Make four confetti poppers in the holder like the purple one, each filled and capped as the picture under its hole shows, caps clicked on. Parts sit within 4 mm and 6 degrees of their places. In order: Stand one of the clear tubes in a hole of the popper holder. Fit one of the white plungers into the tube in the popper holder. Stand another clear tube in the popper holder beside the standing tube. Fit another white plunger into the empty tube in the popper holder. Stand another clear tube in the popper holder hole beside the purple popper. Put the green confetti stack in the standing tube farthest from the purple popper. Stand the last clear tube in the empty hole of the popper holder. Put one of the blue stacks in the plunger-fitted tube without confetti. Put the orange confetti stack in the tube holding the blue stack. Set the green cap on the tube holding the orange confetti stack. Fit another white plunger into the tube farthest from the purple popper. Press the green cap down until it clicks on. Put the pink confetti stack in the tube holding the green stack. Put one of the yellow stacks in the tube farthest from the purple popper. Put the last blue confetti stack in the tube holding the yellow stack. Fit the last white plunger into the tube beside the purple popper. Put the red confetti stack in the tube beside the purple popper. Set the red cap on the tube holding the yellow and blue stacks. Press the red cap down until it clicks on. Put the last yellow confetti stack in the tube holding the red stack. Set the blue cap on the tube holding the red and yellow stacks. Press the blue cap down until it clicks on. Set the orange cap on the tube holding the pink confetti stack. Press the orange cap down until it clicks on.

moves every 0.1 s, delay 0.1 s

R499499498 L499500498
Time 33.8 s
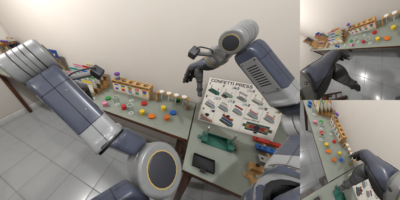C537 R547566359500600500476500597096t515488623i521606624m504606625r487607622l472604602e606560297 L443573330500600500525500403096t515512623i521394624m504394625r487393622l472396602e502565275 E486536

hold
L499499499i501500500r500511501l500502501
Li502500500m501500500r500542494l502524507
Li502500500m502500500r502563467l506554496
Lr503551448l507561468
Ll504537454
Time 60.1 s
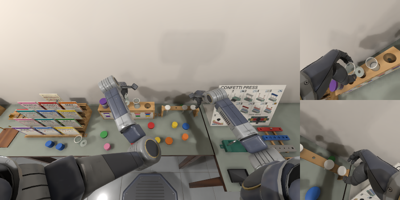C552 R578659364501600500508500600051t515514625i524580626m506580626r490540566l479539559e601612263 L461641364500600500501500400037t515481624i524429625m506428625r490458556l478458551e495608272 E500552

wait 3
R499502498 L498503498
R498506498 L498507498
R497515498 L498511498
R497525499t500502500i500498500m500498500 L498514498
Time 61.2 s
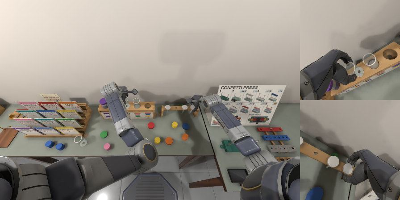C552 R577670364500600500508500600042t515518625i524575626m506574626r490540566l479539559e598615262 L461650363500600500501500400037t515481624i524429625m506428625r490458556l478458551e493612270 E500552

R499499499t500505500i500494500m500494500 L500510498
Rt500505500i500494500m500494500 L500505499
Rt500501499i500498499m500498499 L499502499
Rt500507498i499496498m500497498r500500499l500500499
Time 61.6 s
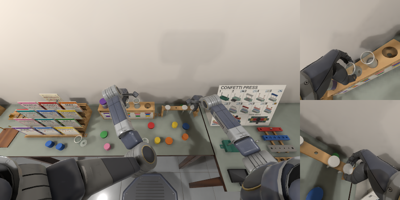C552 R577671364501600500508500600033t515521625i524569626m506569626r490540566l479539559e598616262 L461654363500600500501500400037t515481624i524429625m506428625r490458556l478458551e492613268 E500552

Rt501513497i499494498m500494497r500500497l500500497
Rt501516497i499492499m500493498
Rm500493498r500500497 Lt501486498i499507499
R499496499r500500497l501501498 L499499499t500494499i500503499m500503499
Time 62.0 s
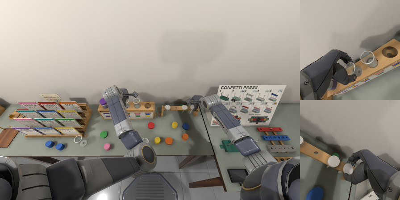C552 R577671364501600500508500600031t515522624i524569626m506569625r490540563l479539557e597616262 L461654363500600500501500400037t515481624i524429625m506428625r490458556l478458551e492614268 E500552

R499493499l501501498 Lt500501500i500499500m500499500
R499481499r500500497l501501498 L499498499t500502500i500498500m500498500
R499467499l500500498 Lt500503500i500497500m500497500
R499457499r500501497l500500498 L499496499t500503500i500496500m500496500
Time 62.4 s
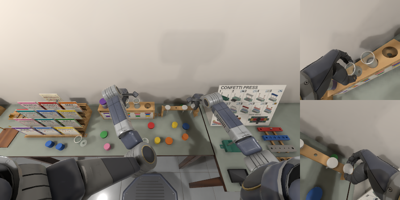C552 R577665364501600500508500600031t515523624i524569626m506569625r490540560l479540554e598615262 L461654363500600500501500400041t515483624i524427625m506426625r490458556l478458551e492613268 E500552

R499451499 L499493499500499500500t500501500i500498500m500498500r500501502l500501501
R491451499r500501498l500501498 L497484497500496500500t500506500i500492500m500493500r500501504l501503503
R479456499 L494474495500493500500t500505500l500502505
R466466499 L483472487500491500500t500504500m500495500r500501506l500501503
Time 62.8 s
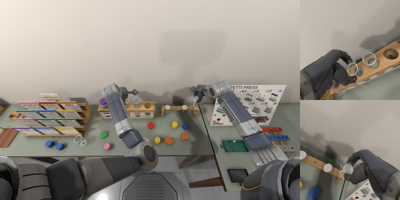C552 R574644364501600500508500600031t515523624i524569626m506569625r490541557l478541552e602610265 L460649363500600500505500400051t515487624i524421625m506421625r490459559l479461553e493612269 E500552

R455474499r500501499l500501499 L470478477500488500500l500500502
R449481499 L461487470500485500500r500501505l501500502
R447486498 L457495468499484500500r500500502
R447488498 L457500467499484500500r500500502l500500502
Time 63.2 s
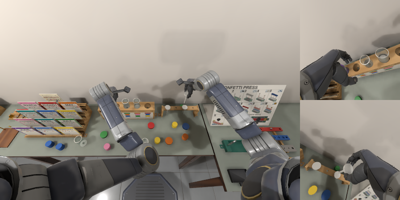C552 R555634364501600500508500600031t515523624i524569626m506569625r490542556l478542551e598607276 L447641353500600500525500403057t515489624i524418625m506418625r490460565l479461557e494612267 E500552

R447489499 L458501467500483500500l500500502
R447489499 L459501468500482500500
R448489499 L459502468500482500500
R448489499 L459502468500482500500
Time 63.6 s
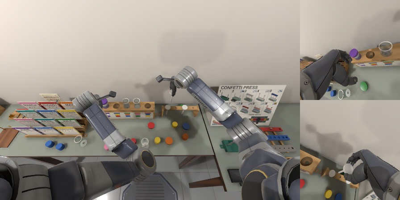C552 R532629364501600500508500600031t515523624i524569626m506569625r490542556l478542551e588605288 L429641339500600500549500413057t515490624i524418625m506418625r490460566l479461559e492616264 E500552

R447489499 L459502468499482500500l500500501
R448489499 L459502468499483500500
R448488499 L458502467500483500500
R448488499 L459506468500482500500
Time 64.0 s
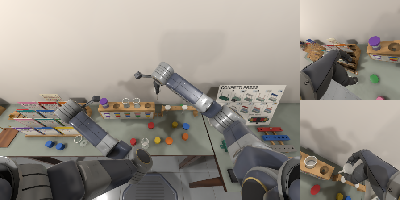C552 R509625364501600500508500600031t515523624i524569626m506569625r490542556l478542551e573600299 L411642325500600500571500429057t515490624i524418625m506418625r490460566l478461560e488618265 E500552

R448489498500500501500 L461512469500483500500
R449489498 L465523472500484501500
R448489499 L472534476499484501500
R448491499 L481540484499486500500
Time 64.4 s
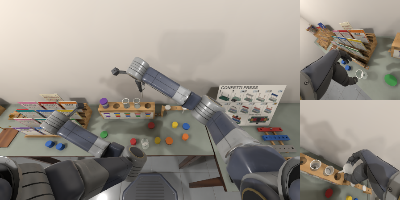C552 R486620364500600499508501600031t515523624i524569626m506569625r490542556l478542551e555594306 L394650312500600500587500450057t515490624i524418625m506418625r490460566l478461560e484620267 E500552

R449496498 L490541491500488500500
R457505499 L497533495500491501500
R467514499 L500521498500495501500
R482515499 L501510499
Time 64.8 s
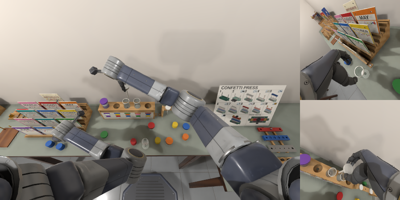C552 R465620364500600499508501600031t515523624i524569626m506569625r490542556l478542551e536587307 L390666309500600500594500465057t515490624i524418625m506418625r490460566l478461560e485620266 E500552

R494511499 L502504499500499500500
R501506499
hold
hold
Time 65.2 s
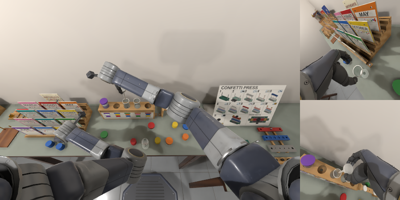C552 R461625364500600500508500600031t515523624i524569626m506569625r490542556l478542551e530588305 L390668309500600500594500466057t515490624i524418625m506418625r490460566l478461560e485620266 E500552

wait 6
R501500498 L501500499
R501503498 L503503500
R502509498 L504508501
R502521498501500501500 L505518502
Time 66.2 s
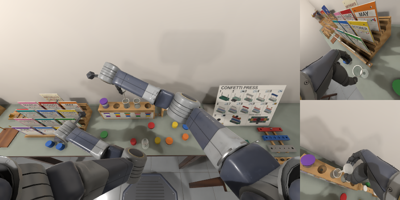C552 R461626364500600500508500600031t515523624i524569626m506569625r490542556l478542551e531588305 L390669309500600500594500466057t515490624i524418625m506418625r490460566l478461560e485620266 E500552

R502532499501500502500 L504526502t500495500i500505500m500505500
R502537499 L503521501
R502536499 L502511499t500495500i500505500m500505500
R501529498 L501504499t500496500i500505500m500505500
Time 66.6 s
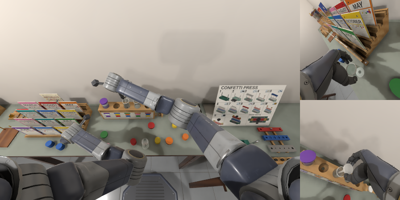C552 R462638364499600500508500600031t515523624i524569626m506569625r490542556l478542551e532594303 L392678310500600500594499466050t515486624i524421625m506421625r490460566l478461560e485620264 E500552

R501520498 Lt500496500i500505500m500505500
R501512499 Lt500496500i500505500m500505500
R501507499 Lt500496500i500505500m500505500
R501503499 Lt500501500i500504500m501500500
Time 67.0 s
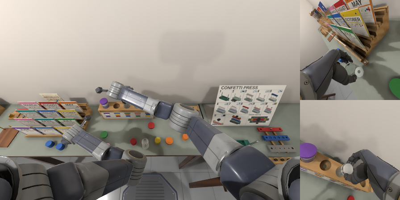C552 R462648363498600500508500600031t515523624i524569626m506569625r490542556l478542551e532598301 L392679310500600500594500466040t515482625i524427625m506427625r490460566l478461560e485621264 E500552

Lt500499500i499500500m500501500
R501501498 Lt500493499i499502500m500503499r500500499l501500499
Lt501486498i499504499m500506498r500500497l501500497
Rt501510498i499495499m500495499 L501499499t501484497i499507499m500507498
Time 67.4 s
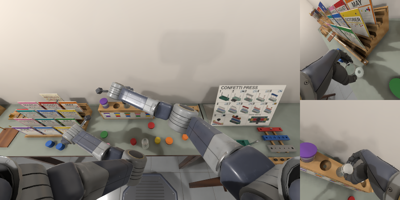C552 R462649364498600501508499600031t515522624i524569626m506569625r490542556l478542551e531598300 L392679310500600500594500466039t515483625i524429625m506428626r490460566l479461560e485621264 E500552

R501500498t500503500i500499500m500499500 L501495499r500500497l501500497
Rt500499500i500501500m500501500 L500489499t501484497i499507499m500508498r500500497l501500497
R501499499t500498500i500502500m500502500 L500476499r500500497
R501498499t500497500i500504500m500504500 L501463499r500500497l500500498
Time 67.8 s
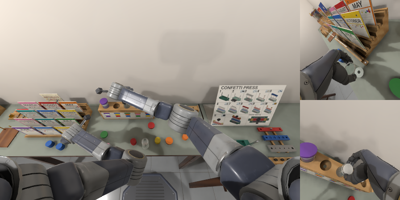C552 R462649363498600501508499600033t515521625i524569626m506569625r490542556l478542551e531598300 L392677310500600500594500466037t515480624i524429626m506428625r490460562l479461556e485620265 E500552

R501495499500501501500t500496500i500505500m500505500 L504454501r500500497l500500498
R503490499500502501500i500506500m500505500r500499502l500499501 L507450505
R511482500500503500500t500496499i500507499m500507500r500498506l501498505 L512451511r500499498l500499498
R521477501500505500500m500505500l500499504 L518454517500501500500
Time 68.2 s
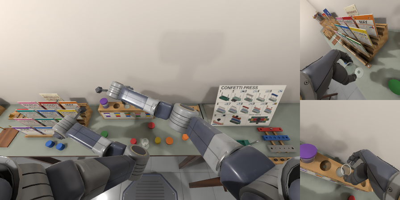C552 R462647363498600500509500600043t515517625i524575626m506574625r490542557l478542551e532598301 L393658312500600500594500466037t515481624i524429626m506428625r491460559l479461553e487617269 E500552

R536483503500507500500t500498500l501498504 L525461524500506500500
R548494503500509499500r500500502l501498503 L531468529500510500500r499499499l500499499
R553502503500510499500r500500502l501499503 L534475532500513500500
R552506504500510500500r500500502 L535480535500515500500
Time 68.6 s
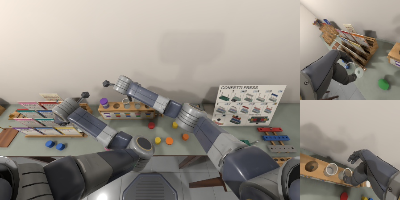C552 R476641365498600501520500598050t515514624i524580625m506579625r490540562l479539556e542600302 L403641322500600500591500459037t515481624i524429626m506428625r490459557l479460552e492611274 E500552

R552508504500511500500i500499500r500500502l500500502 L535482535500515500500r500499499l500499499
R552509504500511499500r500500502 L536483535500516500500
R552509504499511499500l500500501 L536483535501517500500
R552509504499512500500 L535483535501517500500
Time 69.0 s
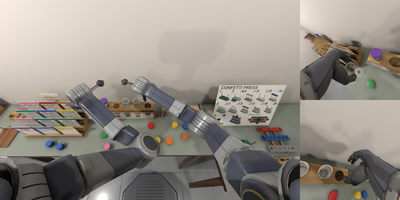C552 R499644367499600501535499594050t515514624i524579625m506579625r490540565l479539559e555607297 L419633338500600499579500439037t515481624i524429626m506428625r490458556l478458551e495607275 E500552

R552509504500512500500 L535485536501517499500
R551509504500512499500 L535490535500516499500
R551509504500512499500 L533503533500515500500
R551509504500511499500 L528517528501513500500
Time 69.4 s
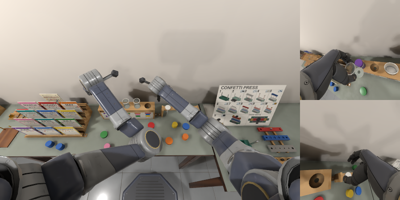C552 R522648369499600500552500585050t515514624i524579625m506579625r490540566l479539559e565612292 L434627354500600499561499421037t515481624i524429626m506428625r490458556l478458551e497602278 E500552

R551509504500511499500 L518528518501511500500
R551509504500511499500 L509532508501509500500
R550513504500510500500 L503524502501505499500
R547516504500510500500 L500512500500502499500
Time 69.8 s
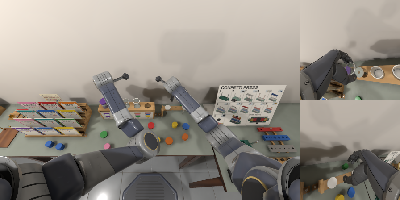C552 R545653371500600500566500575050t515514624i524579625m506579625r490540566l479539559e572615286 L443637363499600500546500411037t515481624i524429626m506428625r490458556l478458551e494606276 E500552

R539522502500509499500 L499504499500501500500
R528525501500506499500
R516520501500504500500
R505512500
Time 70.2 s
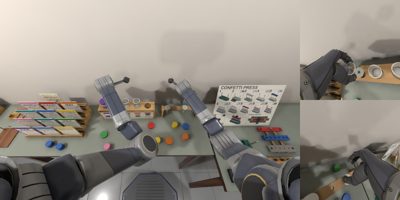C552 R563662373500600500575500566050t515514624i524579625m506579625r490540566l479539559e575617282 L443641364500600500544500410037t515481624i524429626m506428625r490458556l478458551e493608276 E500552

R500505499501501499500
R499501498
R499500498500500500500
hold
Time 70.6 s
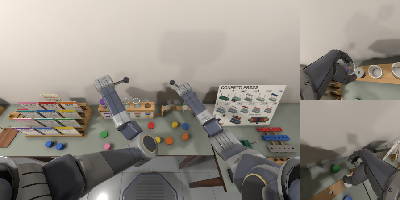C552 R564666373500600500576500565050t515514624i524579625m506579625r490540566l479539559e574618282 L444641364500600500544500410037t515481624i524429626m506428625r490458556l478458551e493608275 E500552

hold
hold
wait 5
R499500500 L499502499
R499502502 L499507499
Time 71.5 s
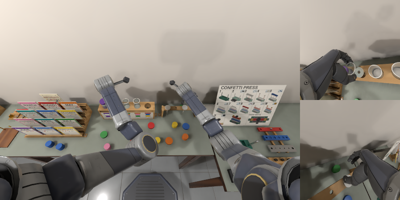C552 R564666373500600500576500565050t515514624i524579625m506579625r490540566l479539559e574618282 L443641364500600500544500410037t515481624i524429626m506428625r490458556l478458551e493608276 E500552

R499507507 L499511499
R499514512 L499514500
R499518511 L500515500
R499519506 L499516499
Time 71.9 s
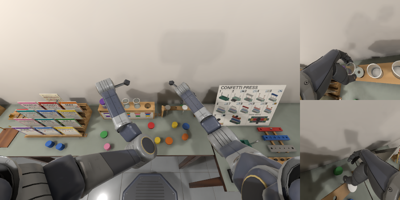C552 R564671377500600500576500565050t515514624i524579625m506579625r490540566l479539559e573616285 L443646364500600500544500410037t515481624i524429626m506428625r490458556l478458551e492610274 E500552

R499519502 L500516498
R500519499 L500514498
R500520498 L499510498
R500520499 L499506498
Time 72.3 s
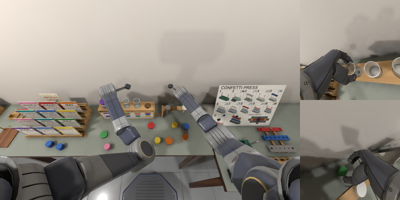C552 R564680378500600500576500565050t515514624i524579625m506579625r490540566l479539559e570616287 L443653364500600500544500410037t515481624i524429626m506428625r490458556l478458551e491612272 E500552

R499519499 L500503499
R500518499
R500515499t500505500i500495500m500495500
R500510499
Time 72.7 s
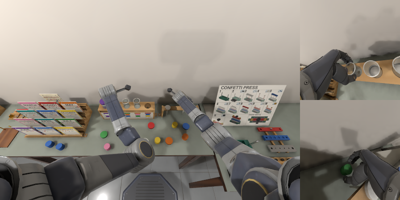C552 R564689379500600500576500565050t515514624i524579625m506579625r490540566l479539559e567615288 L443654364500600500544500410037t515481624i524429626m506428625r490458556l478458551e490613272 E500552

R499505499t500505500i500495500m500495500
Rt500504500i500496500m500495500
Rt500504500i500496500m500495500
Rt500504500i500496500m500495500
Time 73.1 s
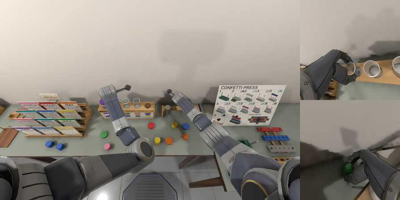C552 R564691379500600500576500565037t515520624i524572625m506572625r490540566l479539559e566615289 L443654364500600500544500410037t515481624i524429626m506428625r490458556l478458551e490613272 E500552

Rt500504500i500496500m500495500
Rt500499500i500496500m500501500
Rt500499500i500496500m500501500
Rt500507499i499499500m500497499 L499500499t500492499i500504499m500504499
Rt501514497i499498499m500494498r500500497l500501498 L499499499t501500500i500501500m500501500
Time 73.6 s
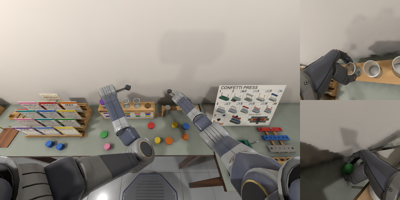C552 R564691379500600500576500565035t515520625i524568625m506571625r490540566l479539559e566615289 L443654364500600500544500410037t515481624i524429626m506428625r490458556l478458551e490613272 E500552

Rt501511498i499499499m500495499l501500497 Lt500501500i500498500m500498500
Rt501510498i499496499r500500497l501501497 L500498499t500502500i500497500m500497500
R500497498t501510498m500494498r500500497l501501498 L500496499t500503500i500496500m500496500
R500494498r500500497l500500498 L500493499500501500500t500507500i500491500m500492500r500501502l500501501
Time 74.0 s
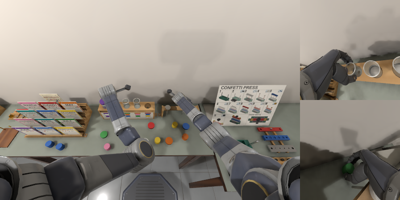C552 R564691379500600500576500565032t515523624i524569625m506570625r490540563l479539557e566615289 L443654364500600500544500410041t515483625i524427626m506426626r490458556l478458551e490613272 E500552

R499485499500498500500r500500497l500500498 L500483498500504500500t500507500i500491500r500502503
R497473499500496500500r500500497l500500498 L501468497501508500500t500504500m500495500r500501506l501502505
R492462497500495500500 L507460489500512500500l500501503
R484456495500493500500i500495499r500501498l500501498 L517460479500515500500r500500503l501501506e509494497
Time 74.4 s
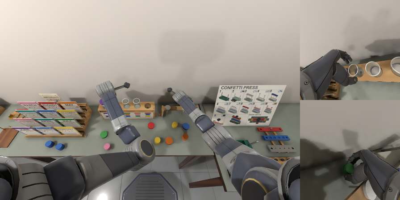C552 R564685378500600500574500567032t515523624i524569625m506570625r490540559l479540554e568616286 L444646363500600500538500408056t515489625i524418626m507418626r490460559l478460552e491611273 E500552

R475457494500492500500t500512498m500493498r500501498l500501498 L525470469500517499500r500500502e510500485
R467462493500491500500t501514497i499494499 L531485462500519499500r500500502l501501504e507509472
R460469491500491500500m500492498r499501499l500501499 L534498459500519500500r500500502l500500502e502516463
R455475491500491500500l500501499 L534506459499519500500r500500502e497519459
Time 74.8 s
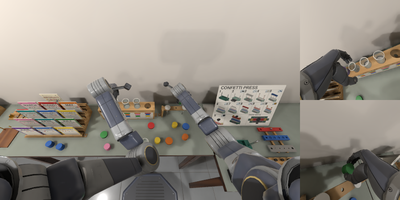C552 R553667377500600500566500575031t515523624i524569625m506570625r490541557l479541552e570617284 L454633351500600501514501401057t515490625i524417626m507418626r490460563l479461558e494613266 E500552

R452478491500490500500r499501499 L533510460499519500500r500500502e492518459
R452480491500489500500r500502499 L532510461499519500500e488517458
R453481490500490500500 L532510461499519499500e483516458
R453481490499490500500 L533510460499519499500e480514459
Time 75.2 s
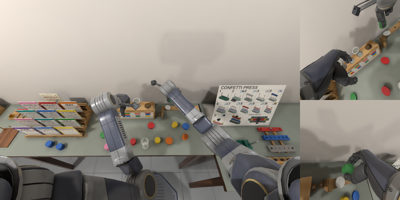C552 R533657373500600501554500584031t515523624i524569625m506570625r490542556l478542551e566616287 L469636334499600501485500401057t515490625i524417626m507418626r490460566l479461559e491621247 E500552

R454481490499490500500 L532512462499518500500e479511460
R458483491500491500500 L528514466500516500500e485505463
R462485492500492500500 L525516470500515499500e516484466
R467486493500493500500 L521521475499513499500e549460473
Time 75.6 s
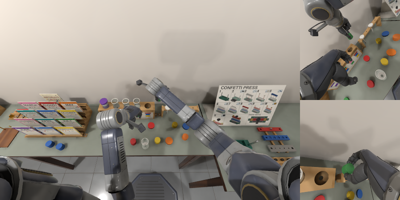C552 R513649369500600500541500591031t515523624i524569625m506570625r490543556l478542551e560613292 L483641318500600501459501409057t515490625i524417626m507418626r490460566l479461559e483625229 E500552

R470487494500494501500 L518525479499512500500e553452483
R471488494500494501500 L515527482500512501500e539460491
R465485493500494500500 L511534486500512501500e524474499
R457483491500493500500 L507542490500513500500e515486508
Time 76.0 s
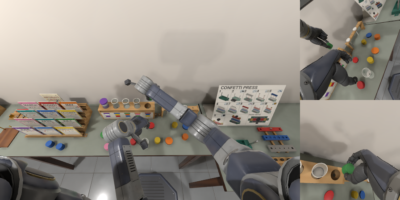C552 R499643367500600500531500595031t515523624i524569625m506570625r490543556l478542551e553610296 L491652309500600500442500419057t515490625i524417626m507418626r490460566l479461559e501608219 E500552

R456486492500493500500 L503536494500510500500e511492513
R461492494500494500500 L500524497500506500500e508495513
R476500497501496500500 L500512498500503500500e507495511
R493507500501497501500 L500504499e506494508
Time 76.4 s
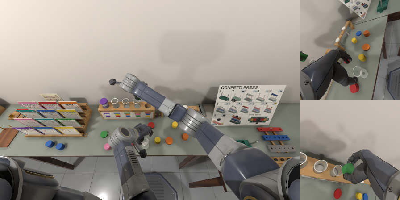C552 R481638364500600500522500598031t515523624i524569625m506570625r490543556l478542551e543604299 L494667306500600500431500428057t515490625i524417626m507418626r490460566l479461559e507603223 E500552

R501507500 Le504496505
R503503500 L501500499
L500500499500501500500
R500500499
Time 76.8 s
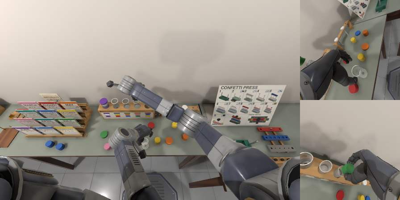C552 R479640364500600500519500598031t515523624i524569625m506570625r490543556l478542551e542604299 L493668306500600500430500428057t515490625i524417626m507418626r490460566l479461559e509601225 E500552

hold
Rt500514497i500494498
R500499499
hold
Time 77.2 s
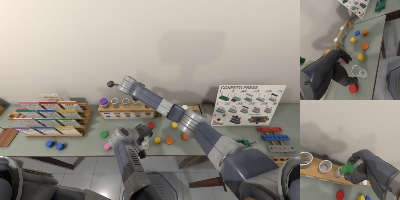C552 R479641364500600500519500598031t515523624i524569625m506570625r490543556l478542551e542605299 L494668306500600500429500429057t515490625i524417626m507418626r490460566l479461559e509601225 E500552

hold
R500498499
R500498499500500499500
hold
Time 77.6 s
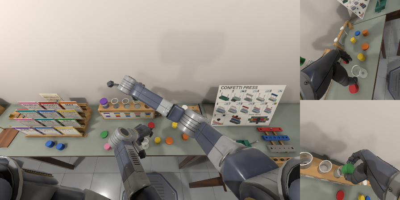C552 R479640364500600500519500598031t514523624i524568625m506570625r490543556l478542551e542605299 L493668306500600500429500429057t515490625i524417626m507418626r490460566l479461559e509601225 E500552

hold
hold
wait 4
R500501498 L500501499
R499505498 L500504498
